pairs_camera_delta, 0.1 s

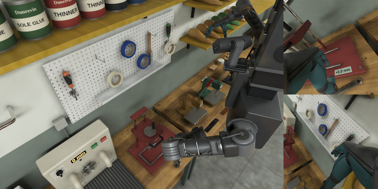R 487 -374 1174, 5 73 68, -92 -23 31, 96, tips 15 -12 123, 21 106 124, 4 106 125, -13 107 122. L 309 364 1375, 5 73 68, 88 29 -37, 20, tips 16 -22 106, 17 -71 107, 6 -44 74, -10 -40 66. Base. Camera 1366, -5 -73 -68

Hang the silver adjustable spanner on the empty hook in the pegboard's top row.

R: position x=+0 y=+0 z=+0 | L: position x=-3 y=+57 z=+5 rotation rx=+0.0 ry=-0.1 rz=-0.1 grip=+1 thumb thumb_x=+0 thumb_y=+0 thumb_z=+0 index index_x=+0 index_y=+0 index_z=+0 middle middle_x=+0 middle_y=+0 middle_z=+0 ring ring_x=+0 ring_y=+0 ring_z=+1 | base forward=+0 left=+0 turn_left=+0.0
